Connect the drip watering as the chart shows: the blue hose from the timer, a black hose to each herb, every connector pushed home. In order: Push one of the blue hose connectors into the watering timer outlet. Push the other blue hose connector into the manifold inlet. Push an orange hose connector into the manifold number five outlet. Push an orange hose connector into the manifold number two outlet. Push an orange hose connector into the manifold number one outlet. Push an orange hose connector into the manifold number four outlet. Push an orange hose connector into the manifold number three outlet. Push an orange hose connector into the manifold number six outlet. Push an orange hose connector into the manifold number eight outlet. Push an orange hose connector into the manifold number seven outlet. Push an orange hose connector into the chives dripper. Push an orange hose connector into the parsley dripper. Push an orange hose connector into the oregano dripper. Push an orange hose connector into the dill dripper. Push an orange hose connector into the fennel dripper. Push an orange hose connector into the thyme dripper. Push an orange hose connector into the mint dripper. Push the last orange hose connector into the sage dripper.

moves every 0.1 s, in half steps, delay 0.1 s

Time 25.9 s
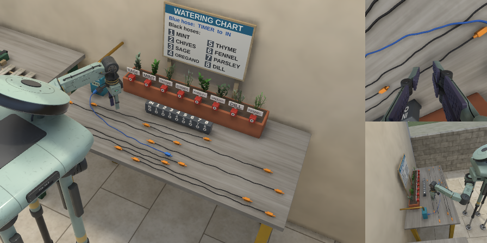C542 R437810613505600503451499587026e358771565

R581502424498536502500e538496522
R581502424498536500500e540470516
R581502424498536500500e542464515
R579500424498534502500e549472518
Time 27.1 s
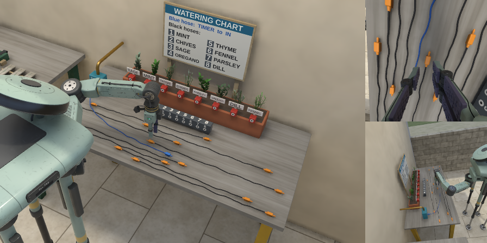C542 R487810565501600499525500597026e395763577

R573504429500532500500e587498501
R566510436500530500500e582502498
R546518456500522500500
R520522482500514500500
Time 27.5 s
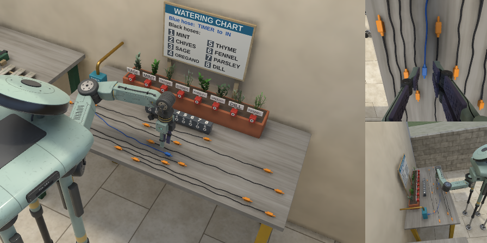C542 R501812551500600500547501588026e414762577

R507514495
hold
R500500500
hold
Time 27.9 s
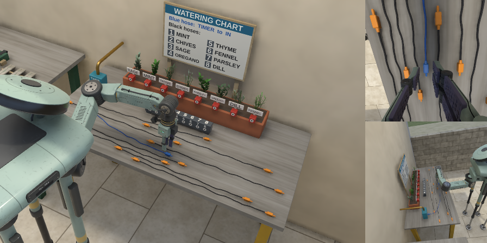C542 R503814549500600500550501586026e418764577

hold
R500510500500498498500
R500520500500496498500
R500534500500496500500
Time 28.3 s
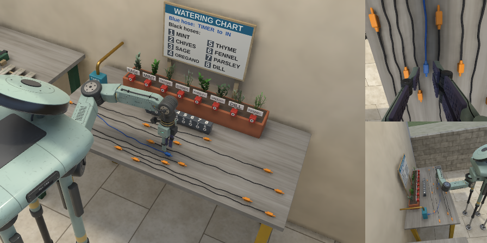C542 R503816549501600500549500587026e418764578

R500542500500496500500
R500538500
R500526500e502508500
R500512500e498498500
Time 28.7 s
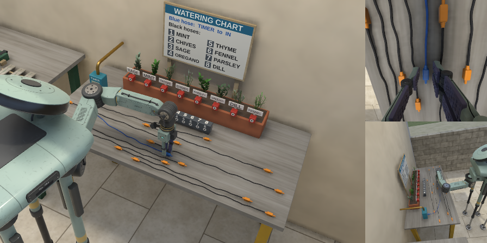C542 R503823549501600500548500588026e417768578

hold
hold
R500500500500500500474
hold
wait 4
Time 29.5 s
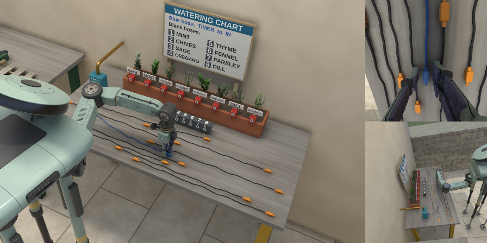C542 R503824549501600500548500588026e417768578

hold
hold
hold
hold
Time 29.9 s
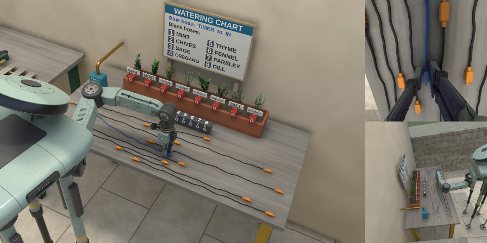C542 R503824549501600500548500588014e417768578

hold
hold
R500488500500496500500
R500472502500492500500
